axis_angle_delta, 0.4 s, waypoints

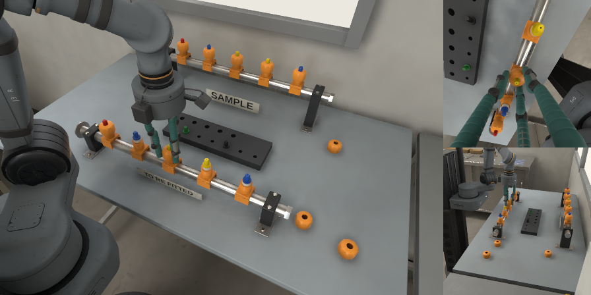R 374 -67 105, 0 0 -100, -48 -88 -1, 37. Base. Camera -2 -379 600, 64 30 -71, 43 -90 1

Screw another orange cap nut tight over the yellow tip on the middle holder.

position: 0.0 0.0 0.0; rotation: 0.00 -0.02 -1.00 1.4; gripper: 4.8
base: 0.0 0.0 0.0
